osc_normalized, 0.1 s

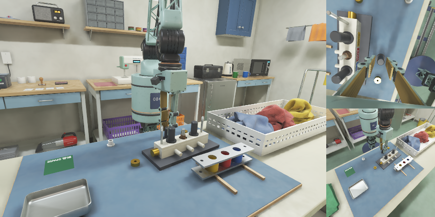R 647 -224 65, 0 0 -100, -100 -9 0, 40. Base. Camera 1240 -587 354, -83 47 -29, 49 87 3

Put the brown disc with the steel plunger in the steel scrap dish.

[0.000, 0.000, 0.000, 0.000, 0.000, 0.000, 0.54, 0.000, 0.000, 0.000]
